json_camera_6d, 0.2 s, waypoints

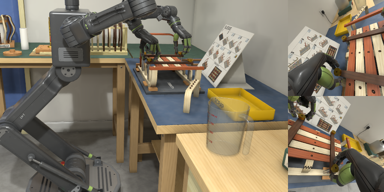R 25 -178 1414, -4 94 33, 96 12 -23, 33, tips 15 23 124, 24 71 125, 6 71 125, -10 40 66, -21 39 60. L 194 -237 1601, -4 94 33, -71 -26 65, 33, tips 15 -23 124, 24 -71 126, 6 -71 125, -10 -40 66, -22 -39 59. Base. Camera 1264, 4 -94 -33
{"right": {"position": [0.025, -0.178, 1.414], "rotation": [0.259, -0.309, 0.915, 0.965, 0.123, -0.232], "gripper": 0.033, "thumb": [0.015, 0.023, 0.124], "index": [0.024, 0.071, 0.125], "middle": [0.006, 0.071, 0.125], "ring": [-0.010, 0.040, 0.066], "little": [-0.021, 0.039, 0.060]}, "left": {"position": [0.194, -0.237, 1.601], "rotation": [-0.699, 0.210, -0.683, -0.714, -0.257, 0.651], "gripper": 0.033, "thumb": [0.015, -0.023, 0.124], "index": [0.024, -0.071, 0.126], "middle": [0.006, -0.071, 0.125], "ring": [-0.010, -0.040, 0.066], "little": [-0.022, -0.039, 0.059]}, "base": [0.000, 0.000, 0.000]}

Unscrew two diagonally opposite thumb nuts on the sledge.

{"right": {"position": [0.025, -0.178, 1.415], "rotation": [0.608, -0.229, 0.760, 0.792, 0.229, -0.565], "gripper": 0.033, "thumb": [0.015, 0.022, 0.124], "index": [0.024, 0.071, 0.125], "middle": [0.006, 0.070, 0.125], "ring": [-0.010, 0.040, 0.066], "little": [-0.021, 0.039, 0.060]}, "left": {"position": [0.195, -0.237, 1.601], "rotation": [-0.923, 0.093, -0.374, -0.384, -0.318, 0.867], "gripper": 0.034, "thumb": [0.015, -0.023, 0.124], "index": [0.024, -0.071, 0.126], "middle": [0.006, -0.071, 0.125], "ring": [-0.010, -0.040, 0.066], "little": [-0.021, -0.039, 0.059]}, "base": [0.000, 0.000, 0.000]}
